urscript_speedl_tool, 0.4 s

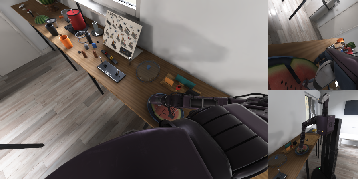R 134 619 234, 8 97 23, -96 1 29, 27, tips 13 11 105, 13 64 105, 5 38 53, -8 35 48, -18 35 43. Base. Head -19 61. Camera 692, 0 88 48, 100 0 0

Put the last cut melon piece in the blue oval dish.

speedl(in_tool([0.012, 0.002, 0.051, 0.08, 0.08, -0.02]), a=5)
rq_move(217)
set_thumb([0.000, 0.000, 0.000])
set_index([0.000, 0.000, 0.000])
set_middle([0.000, 0.000, 0.000])
set_ring([0.000, 0.000, 0.000])
set_little([0.000, 0.000, 0.000])
set_base([0.000, 0.000, 0.000])
set_head([0.00, 0.00])
